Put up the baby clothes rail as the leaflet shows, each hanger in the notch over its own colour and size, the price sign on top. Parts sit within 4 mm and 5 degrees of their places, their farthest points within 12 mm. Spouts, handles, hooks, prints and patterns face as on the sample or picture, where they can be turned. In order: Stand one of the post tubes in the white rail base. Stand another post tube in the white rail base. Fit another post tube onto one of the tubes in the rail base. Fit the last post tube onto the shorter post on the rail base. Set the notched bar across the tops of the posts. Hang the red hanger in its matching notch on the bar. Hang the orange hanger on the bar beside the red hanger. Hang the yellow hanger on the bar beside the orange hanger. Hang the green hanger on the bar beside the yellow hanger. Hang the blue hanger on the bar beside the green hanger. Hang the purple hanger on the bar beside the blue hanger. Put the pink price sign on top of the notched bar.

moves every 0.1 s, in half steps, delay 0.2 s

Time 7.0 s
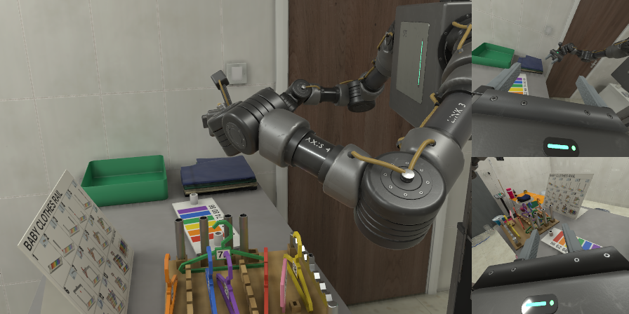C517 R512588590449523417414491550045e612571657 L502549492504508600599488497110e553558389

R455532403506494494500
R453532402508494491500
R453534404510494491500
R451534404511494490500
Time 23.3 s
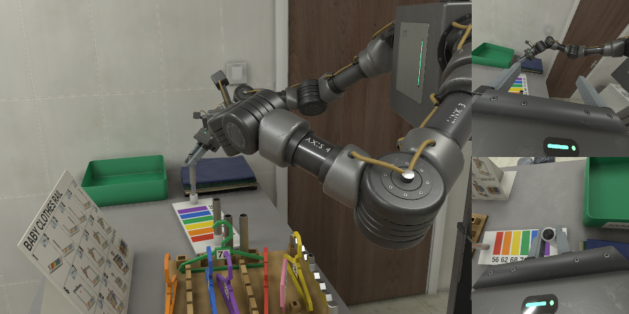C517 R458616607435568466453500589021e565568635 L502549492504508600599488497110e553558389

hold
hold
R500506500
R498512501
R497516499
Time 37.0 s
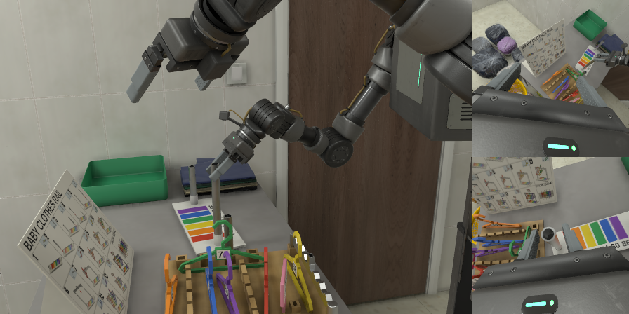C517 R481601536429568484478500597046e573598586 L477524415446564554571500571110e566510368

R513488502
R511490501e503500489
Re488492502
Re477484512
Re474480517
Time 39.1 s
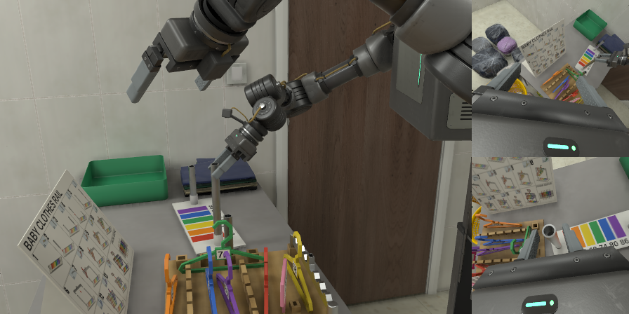C517 R483599536429568484478500598046e545562610 L477524415446564554570500571110e566510368

R528468503500486500500
R521470499502480499500
R518466498502474499500
R519462494499468498500
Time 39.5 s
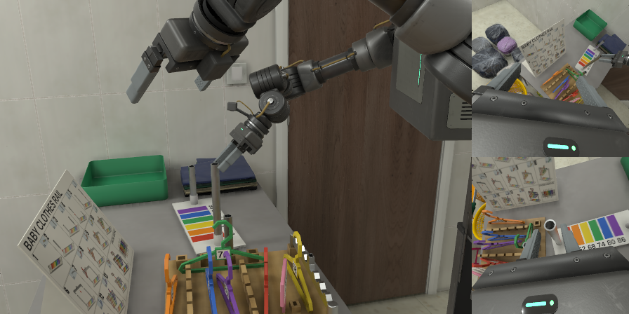C517 R488594537430568480473501596040e541552613 L477525415446564554571500571110e566510368

R522466489499464498500
R521474480499460498500
R516490461500460500500
R512512441500462500500
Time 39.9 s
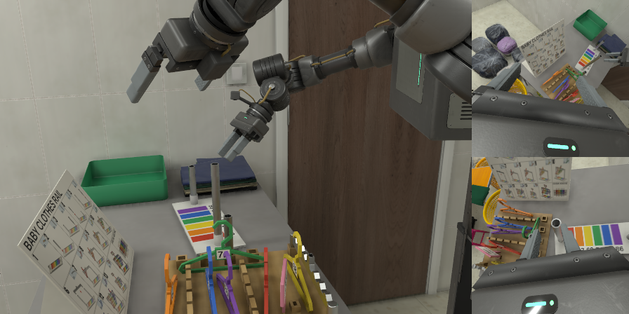C517 R492587535436569466453500588040e543548620 L477524415446564554571500571110e566510368

R510538427500462500500
R508560428500464500500
R507580445500468500500
R506594468500474500500
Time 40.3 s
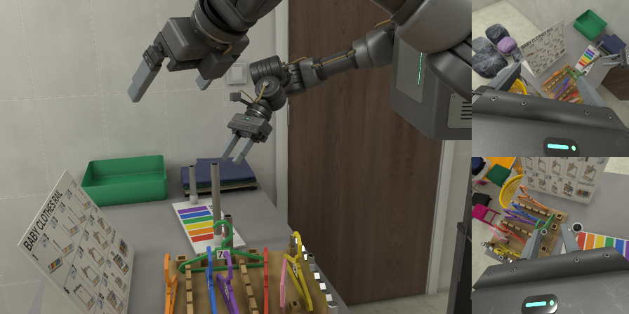C517 R495591522450570448428500569040e544554617 L477524415446564554570500571110e566510368

R505590490498482501500
R504574501498488501500
R503552503500492500500
R503532501500494500500
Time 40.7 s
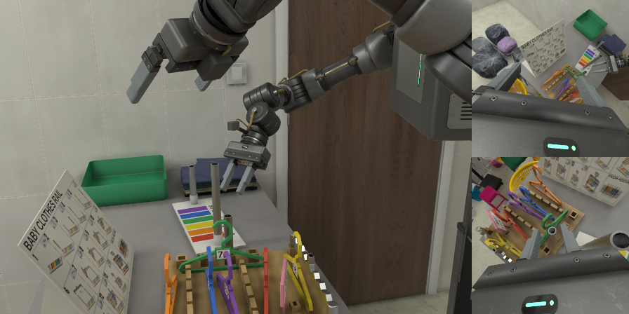C517 R496606516459570441418500557040e548563615 L477525415446564554570500571110e566510368

R502516499
hold
hold
hold
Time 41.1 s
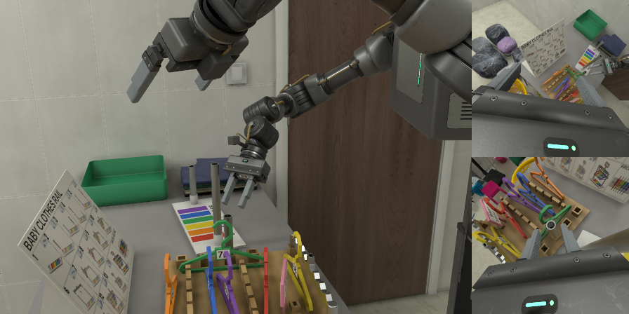C517 R496614516462569439415500553040e550566615 L477524415446564554571500571110e566510368

hold
R496508495
R492518490
R487534479
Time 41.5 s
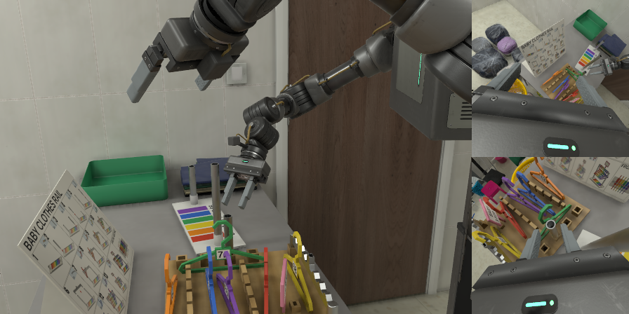C517 R496615517462569439415500553040e550566615 L477524416446564554571500571110e566510368

R480540473
R483536474
R489524480503502501500
R495512491
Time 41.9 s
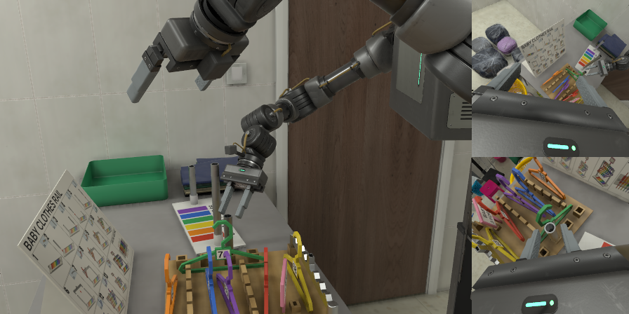C517 R493621512462569439415501553040e549570609 L477524415446564554570500571110e566510368

hold
hold
R501498502498500501460
hold
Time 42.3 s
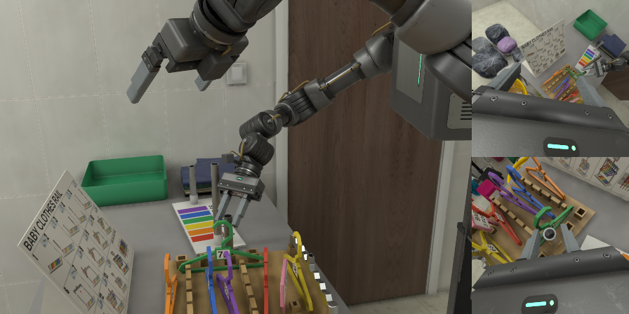C517 R492624510461570440416500554040e549570607 L477524415446564554571500571110e566510368

R500500500500500500500
hold
hold
hold
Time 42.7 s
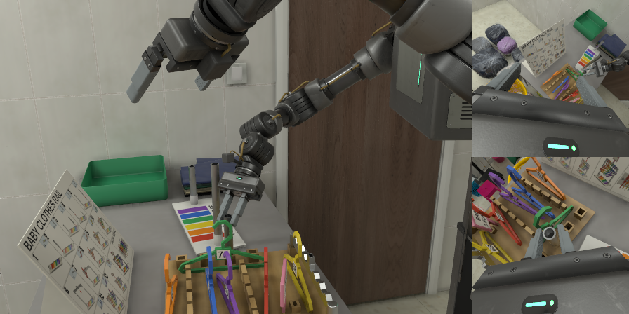C517 R492624510461569440416500554022e549570607 L477524415446564554571500571110e566510368

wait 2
R500488500
R500476500
R500458500
R503450503
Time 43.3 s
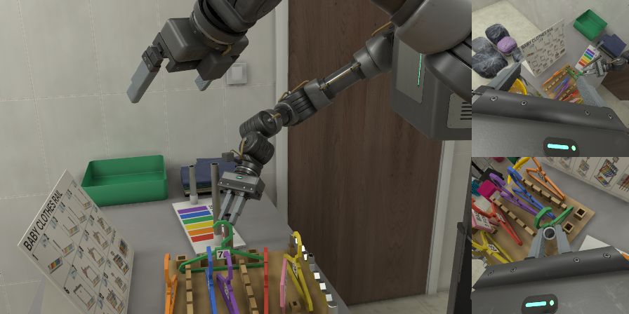C517 R492622510461570440416500554021e549570607 L477524415446564554571500571110e566510368

R508450518500506500500
R514460537501514497500
R521468565501518497500
R525468589500520500500
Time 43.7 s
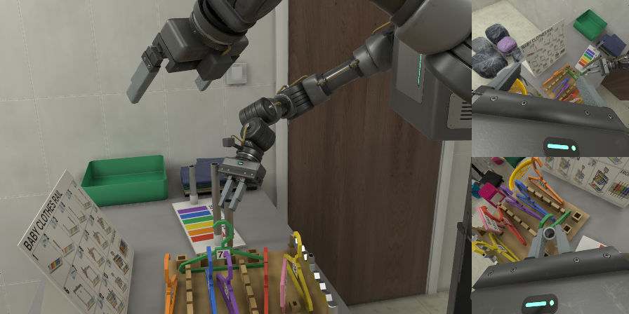C517 R493613512459570441418500557021e547566610 L477525415446564554571499571110e566510368

R520468605500520500500
R509468609500520500500
R487466607500518500500
R469464605500516500500
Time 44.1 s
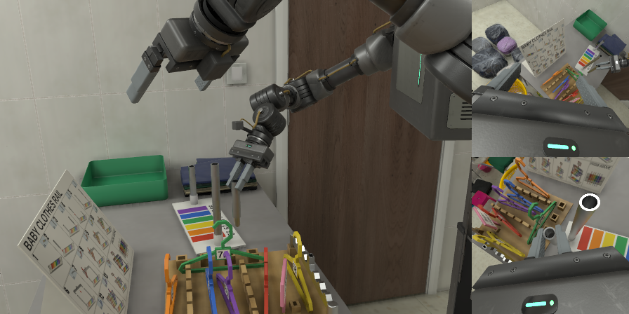C517 R497605534451570449428500569021e554562628 L477524416446564554571500571110e566510368

R453466600500514500500
R444470599500514500500
R440472600500516500500
R442474599500520500500
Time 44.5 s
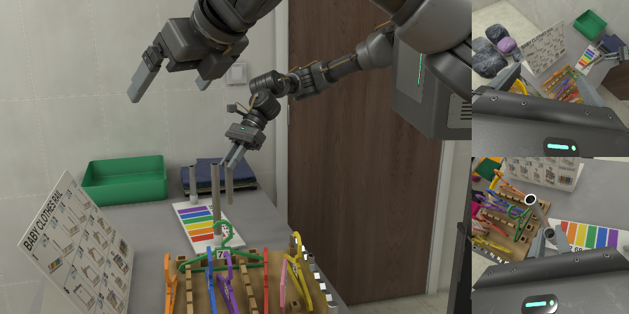C517 R490599553446570454435500576021e559556638 L477524415446564554571500571110e566510368

R443476601500524500500
R444474603500524500500
R445474600500524500500
R444472603501526502500
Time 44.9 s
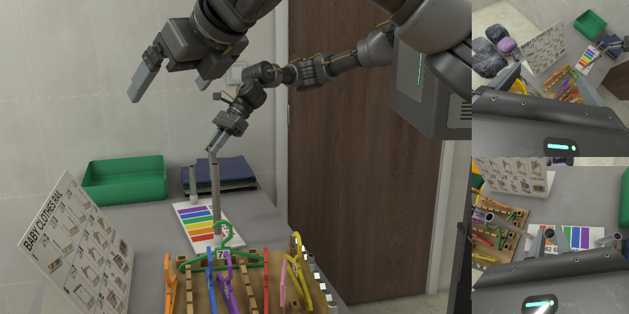C517 R478594574440570462447500585021e562550645 L477524416446564554571500571110e566510368

R444474603501528502500
R447478600500528500500
R454482589500526500500
R461488574500522500500
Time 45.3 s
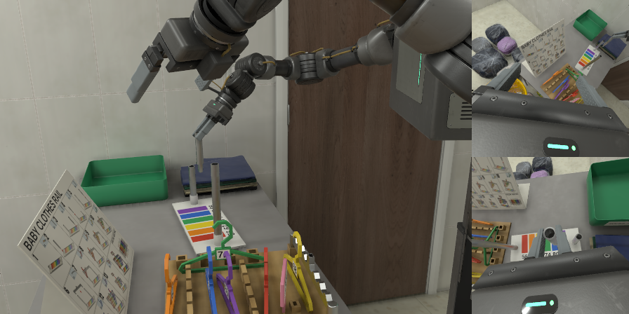C517 R466589595434570473463500593021e563545648 L477524415446564554571500571110e566510368

R474498549503516501500
R486504528501510502500
R496504512501506502500
hold
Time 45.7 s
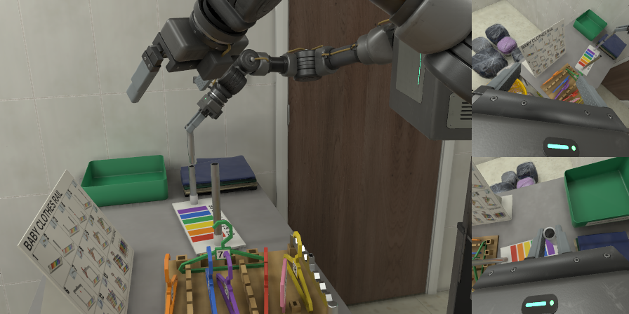C517 R459587609431570483476500597021e562542649 L477524416446564554571500571110e566510368

hold
hold
R501508497
R501514497499500498500
R501518497
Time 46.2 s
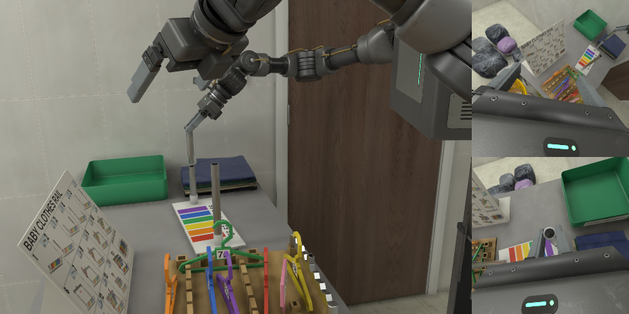C517 R459587610430570484478500598021e563543649 L477524415446564554571500571110e566510368

R500520500
R500524500
R502528499
R502540499
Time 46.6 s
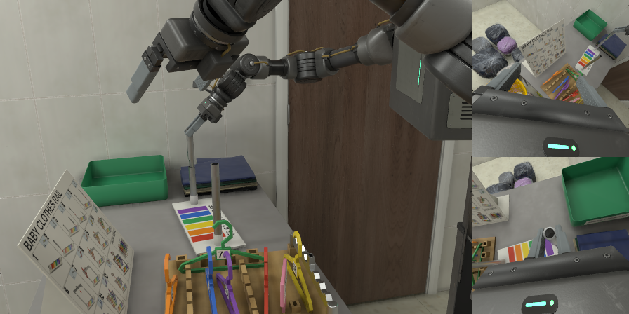C517 R459591609430570484478500598021e563544648 L477524415446564554571500571110e566510368

R500552500
R498554501
R498546501
R500534500
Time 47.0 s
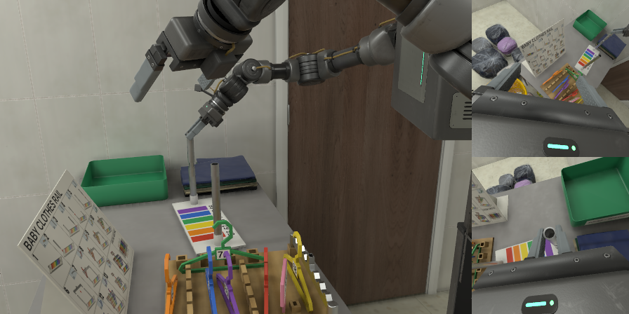C517 R459594609429568485479500598021e564547648 L478524415446564554571500571110e566510368

R500526500
hold
hold
R500518500501498496500
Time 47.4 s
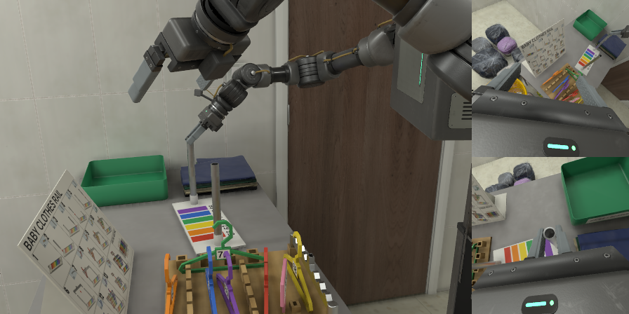C517 R459597609429569484479500598021e564548648 L477524415446564554571500571110e566510368

R500512500
R500506500
R502500499
hold
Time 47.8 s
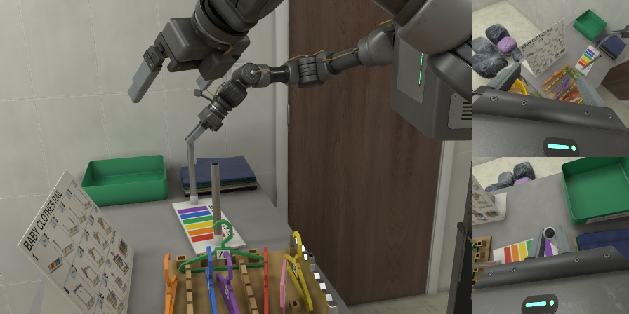C517 R459597609430569484478500598021e564548648 L477524415446564554570500571110e566510368

R502498499
hold
hold
R502498499501500497519
hold
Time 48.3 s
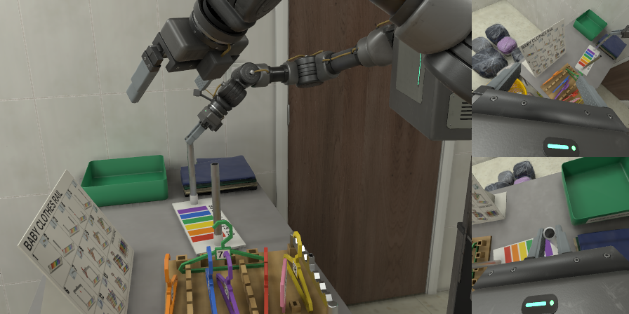C517 R458597609430570484478500598021e564547648 L477524415446564554570500571110e566510368

hold
R502498499500500500500
hold
R500502500
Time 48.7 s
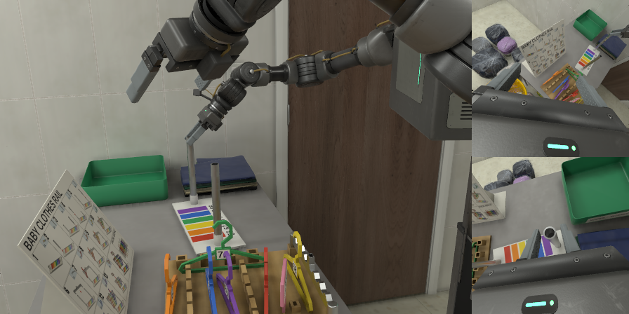C517 R459597609431570484478500598040e563547647 L477524415446564554571500571110e566510368

hold
hold
hold
R507494502
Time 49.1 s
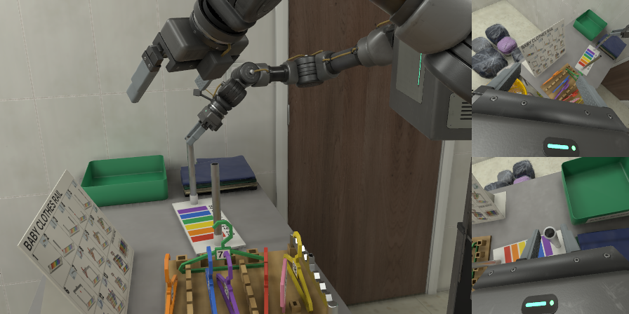C517 R459597609430570484478500598040e563547647 L477524416446564554571500571110e566510368

R514484504
R525470506
R535458510
R537450509498498501500
R534450506
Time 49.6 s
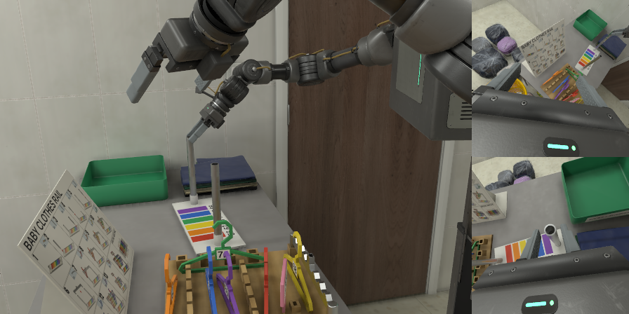C517 R461594610430570484478500598040e565546650 L477524415446564554571500571110e566510368

R521458499500498500500
R504472494
R491488499
R486500503499502498500
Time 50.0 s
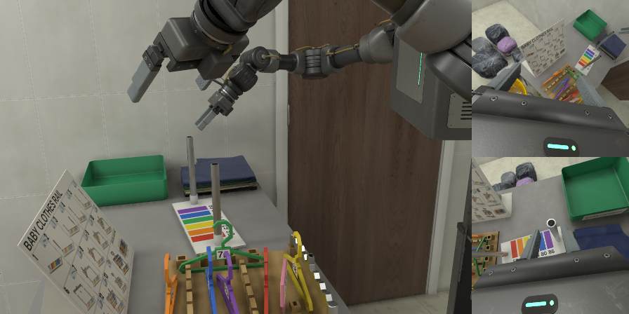C517 R468584611430570483477500597040e569541654 L477524416446564554571500571110e566510368

hold
R496500501500502500500
hold
hold
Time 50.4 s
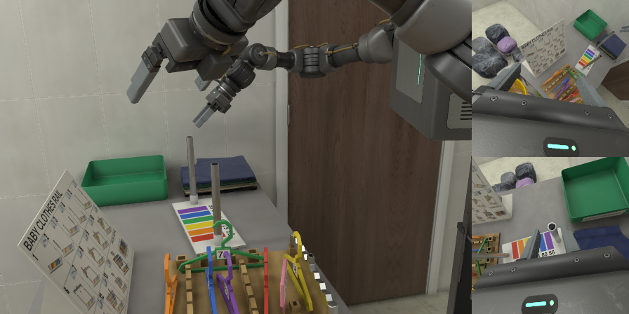C517 R466583611431570484478501597040e567540653 L476525415446564554570500571110e566510368

B500500501
B500500509
B500500525
R499500496 L501500497 B500500543
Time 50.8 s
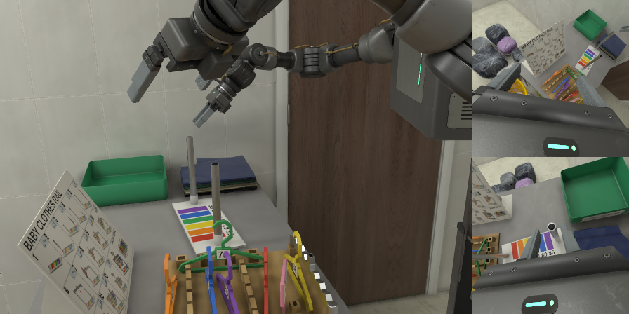C517 R466583611430570484478500598040e567540653 L477524415446564554570500571110e566510368

L504500493 B500500557
B500500567
R501496494 L504500491 B500500569
B500500567
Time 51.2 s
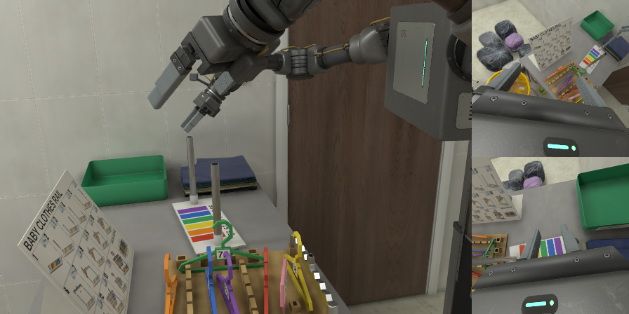C517 R456583592433570476468501595040e553540645 L488524399440565548562500578110e582510361

B500500558
L498498506 B500500545
R500502506 B500500528
R500502506 L496500506
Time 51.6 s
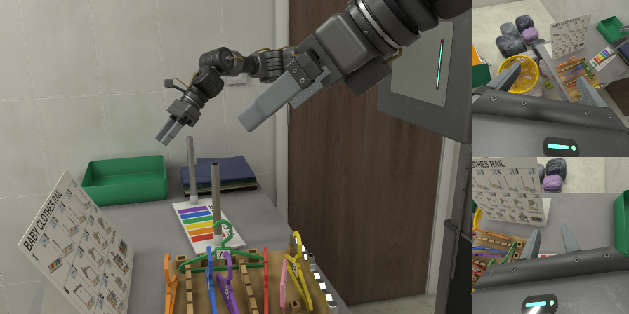C517 R445582556438570464450500587040e529540627 L513524372432564536546499589110e613510354

R500502508 L494500508
hold
hold
L502500498
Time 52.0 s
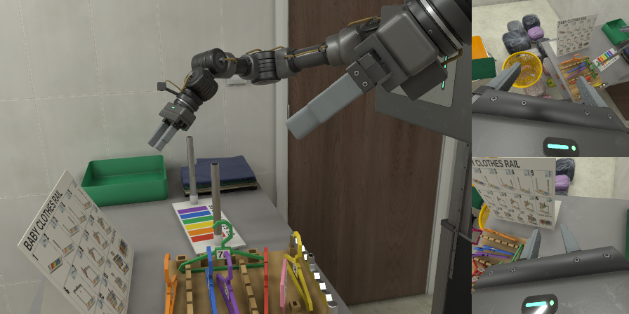C517 R443583547440570462446500584040e524540622 L520525367431564532542499591110e620510353

hold
hold
hold
hold
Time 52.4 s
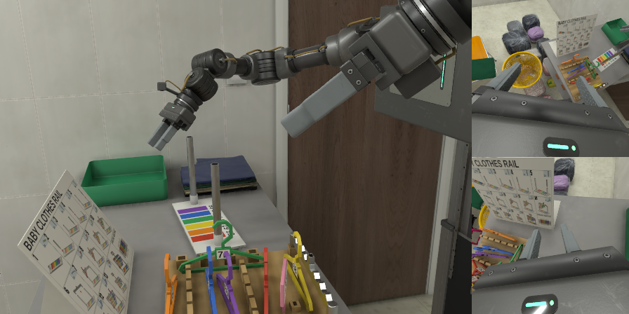C517 R443583547440570461446500584040e524540622 L520524367431564532542500591110e620510353

R508502496500502498494
R520504489502502498500
R539510473504504494500
R557516462506508492500
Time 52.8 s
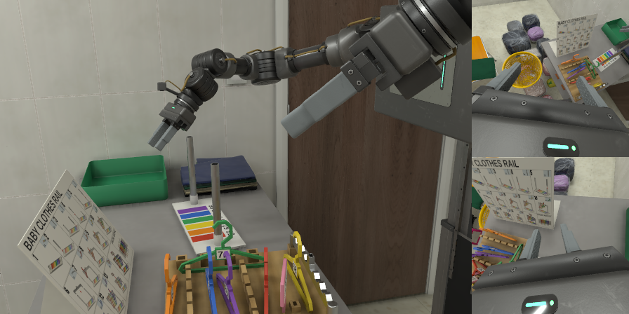C517 R444583547440570462447501585040e524540622 L520524367431564532542500591110e620510353

R573518450506510488500
R586520442506510486500
R590520435508508486500e466488441
R592520433508508486500e458464433
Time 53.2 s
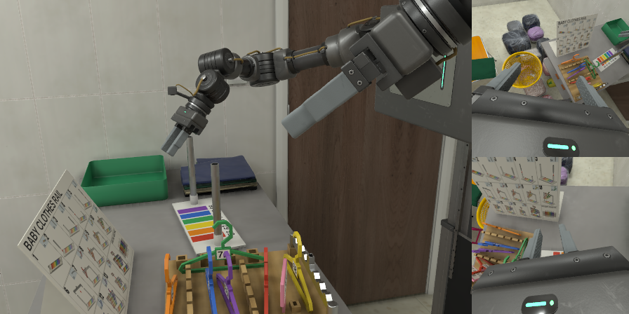C517 R455586540442575467451500587034e522541618 L520524367431564532542500591110e620510353

R594518433506506486500e456444427
R596520437506506486500e458440419
R598524439506506488500e461434407
R598528441506506488500e467438393
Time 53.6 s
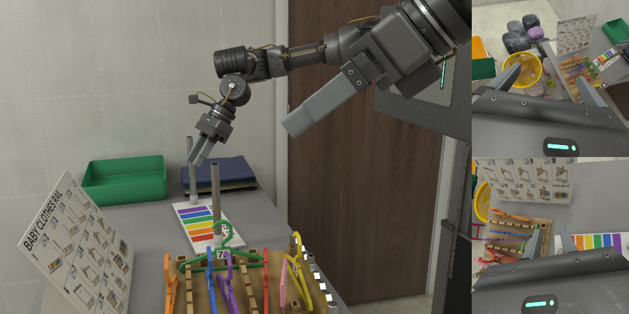C517 R473590526448581473455501590034e514535605 L520525367431564532542500591110e620510353

R598532445506506486500e473440387
R598532447506506486500e484438375
R597534449506506486500e492436366
R600536447506506484500e504444358
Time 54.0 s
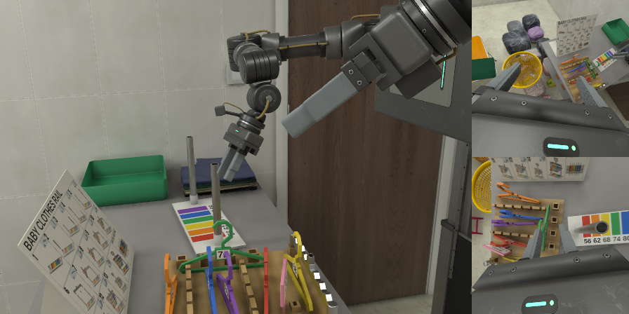C517 R494595514454586479459501591034e507523584 L520524367431564532542500591110e620510353

R598534447506508484500e518452360
R600536447507510482500e532454355
R599538449507512482500e540474365
R597538449507514482500e539508387
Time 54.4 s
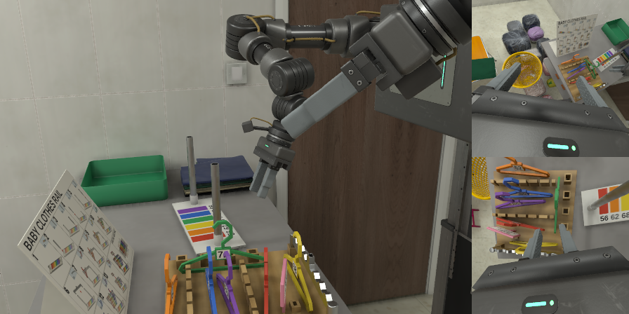C517 R514603503461591485463500593034e508511555 L520524367431564532542500591110e620510353

R592546447505516482500e537540407
R581556448505520482500e534556421
R555560454502520486500e530556443
R531558461500518490500
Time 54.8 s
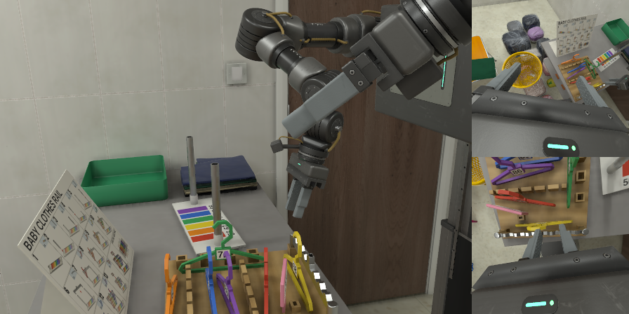C517 R534611491472596492473500596034e516512530 L520524367431564532542500591110e620510353

R513546474500512494500
R504530484500508496500
R500514494
hold
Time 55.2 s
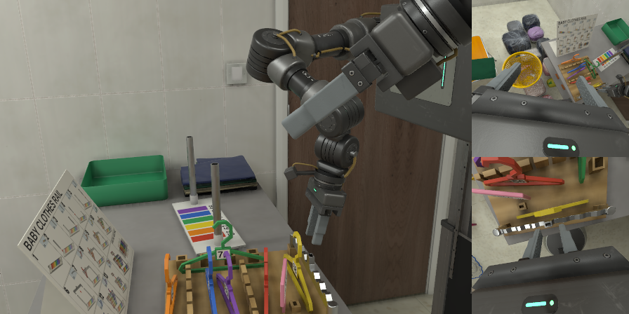C517 R542623483479598497486500599034e521522521 L520525367431564532542500591110e620510353

hold
R498498500
R498500500
R496508500
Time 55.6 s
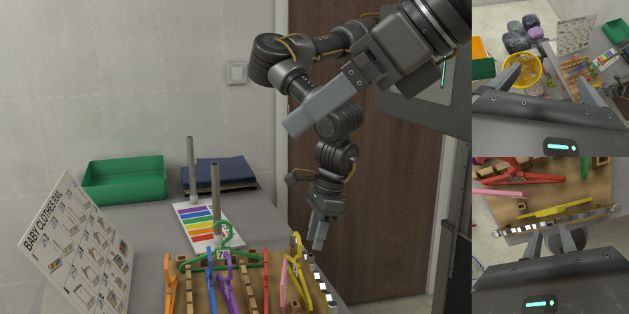C517 R542625482479598497487500599034e522524521 L520524367431564532542500591110e620510353

R496518500
R492532500
R492540498
R492536500
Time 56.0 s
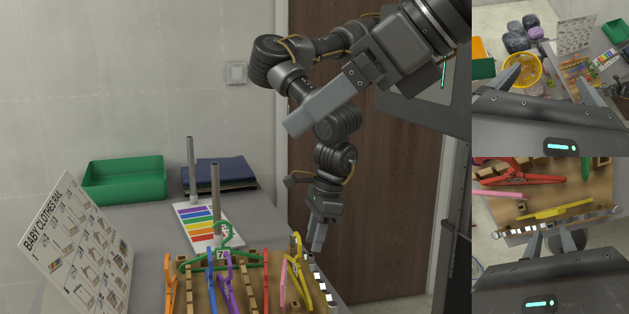C517 R542627482479598497487500599034e522525521 L520525367431564532542500591110e620510353

R496524500e500530508
R498512500
hold
hold
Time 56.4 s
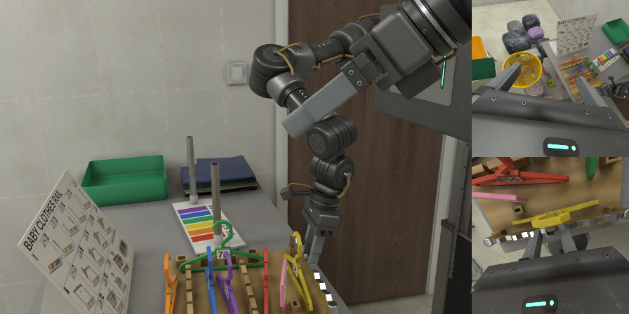C517 R540634482479598497487500599034e522532522 L520525367431564532542500591110e620510353

R500500500500502500466
hold
hold
hold
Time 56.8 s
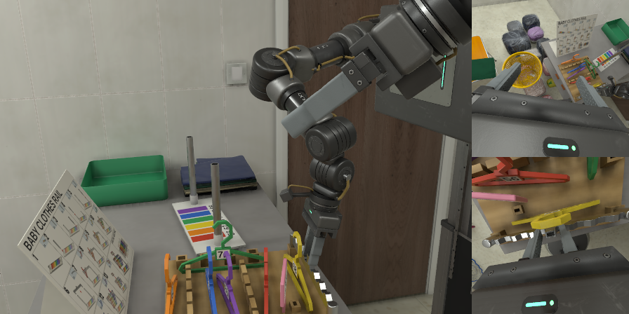C517 R540634482479598497488500599024e522533522 L520524367431564532542500591110e620510353

hold
hold
R500488500
R500474500
R500450502500498500500
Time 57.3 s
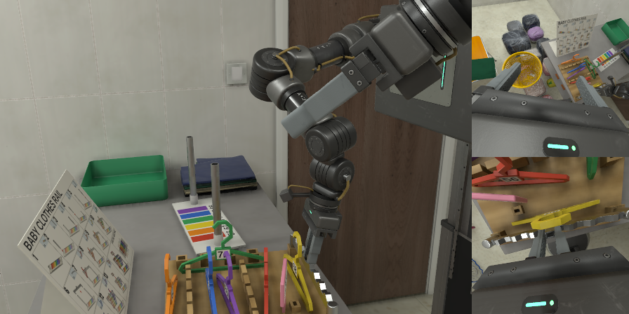C517 R540634482479598498488500599018e522533522 L520525367431564532542500591110e620510353

R500432506500496498500
R495412522500492498500
R491404542500486496500e471414545 Le500500500
R482410564500486496500e470396559
